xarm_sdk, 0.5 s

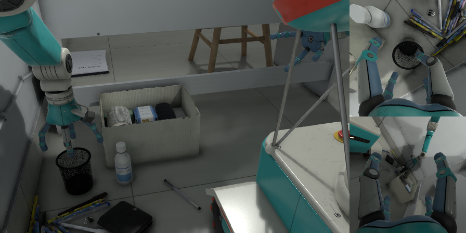R 491 -103 323, -36 93 -11, 92 37 15, 126, tips 0 -73 123, 72 0 123, 0 72 123, -72 0 123. L 424 521 146, 0 -1 -100, -100 0 0, 59, tips 0 30 128, 71 0 123, 0 -42 127, -64 0 123. Camera -252 406 609, 83 -19 -52, -23 -97 -1
right.set_servo_cartesian([490.9, -103.1, 322.9, 127.7, -79.2, 163.8])
right.set_gripper_position(850)
right.move_thumb(0.0, -72.6, 123.2)
right.move_index(72.4, 0.0, 123.3)
right.move_middle(0.0, 72.4, 123.3)
right.move_ring(-72.4, 0.0, 123.3)
left.set_servo_cartesian([423.5, 521.2, 145.6, -179.8, -0.4, -90.1])
left.set_gripper_position(395)
left.move_thumb(0.0, 30.4, 128.3)
left.move_index(70.7, 0.0, 122.6)
left.move_middle(0.0, -41.7, 127.4)
left.move_ring(-64.1, 0.0, 123.2)

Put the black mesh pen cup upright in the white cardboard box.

right.set_servo_cartesian([490.8, -103.1, 323.0, 127.7, -79.2, 163.7])
left.set_servo_cartesian([424.0, 525.6, 131.4, -180.0, -0.9, -89.6])
left.set_gripper_position(54)
left.move_thumb(0.0, 6.6, 123.4)
left.move_index(64.5, 0.0, 123.1)
left.move_middle(0.0, -13.1, 125.6)
left.move_ring(-64.3, 0.0, 123.1)
